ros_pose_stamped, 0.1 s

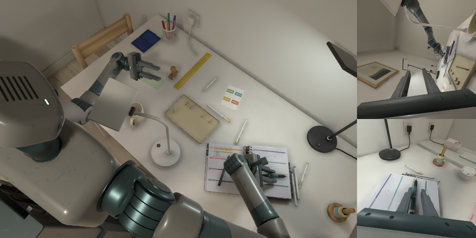R 477 -564 56, 38 -66 -64, -87 -50 0, 30. L 583 106 193, -1 -96 29, -39 -26 -88, 40. Base. Camera 61 -329 1120, 37 22 -90, 53 -85 1
right_pose: {position: {x: 0.4771, y: -0.5637, z: 0.0562}, orientation: {x: 0.785, y: -0.452, z: 0.365, w: 0.212}}
right_gripper: {position: 0.0298}
left_pose: {position: {x: 0.5828, y: 0.1063, z: 0.1933}, orientation: {x: 0.115, y: -0.585, z: 0.786, w: 0.164}}
left_gripper: {position: 0.0402}
base: {forward: 0.0000, left: 0.0000, turn_left: 0.000}

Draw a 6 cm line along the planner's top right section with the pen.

right_pose: {position: {x: 0.4734, y: -0.5566, z: 0.0887}, orientation: {x: 0.785, y: -0.453, z: 0.366, w: 0.212}}
left_pose: {position: {x: 0.5827, y: 0.1063, z: 0.1933}, orientation: {x: 0.115, y: -0.584, z: 0.786, w: 0.165}}
base: {forward: 0.0001, left: -0.0001, turn_left: 0.000}
